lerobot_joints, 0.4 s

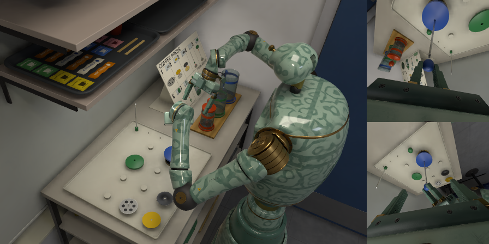R joints 101 32 -84 118 113 -80 39, 408 -3 306, 17 46 -87, -95 32 -1, 110. L joints 45 29 -33 124 95 -111 39, 452 77 245, 35 -54 -77, 84 53 0, 25. Torso joints 392. Base. Camera 5 1010 1165, 30 -68 -66, -89 -46 6
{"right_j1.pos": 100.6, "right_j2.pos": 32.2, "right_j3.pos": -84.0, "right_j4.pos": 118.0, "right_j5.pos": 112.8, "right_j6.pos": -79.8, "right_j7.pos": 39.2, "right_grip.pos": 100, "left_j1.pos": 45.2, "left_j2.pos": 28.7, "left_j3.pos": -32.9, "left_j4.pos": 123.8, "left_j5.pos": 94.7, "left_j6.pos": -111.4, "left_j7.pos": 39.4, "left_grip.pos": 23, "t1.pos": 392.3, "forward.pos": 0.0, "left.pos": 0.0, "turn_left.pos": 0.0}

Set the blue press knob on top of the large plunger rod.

{"right_j1.pos": 100.6, "right_j2.pos": 32.2, "right_j3.pos": -84.0, "right_j4.pos": 117.9, "right_j5.pos": 112.8, "right_j6.pos": -79.8, "right_j7.pos": 39.2, "right_grip.pos": 100, "left_j1.pos": 43.1, "left_j2.pos": 28.4, "left_j3.pos": -32.8, "left_j4.pos": 123.6, "left_j5.pos": 92.5, "left_j6.pos": -110.0, "left_j7.pos": 37.3, "left_grip.pos": 18, "t1.pos": 392.3, "forward.pos": 0.0, "left.pos": 0.0, "turn_left.pos": 0.0}
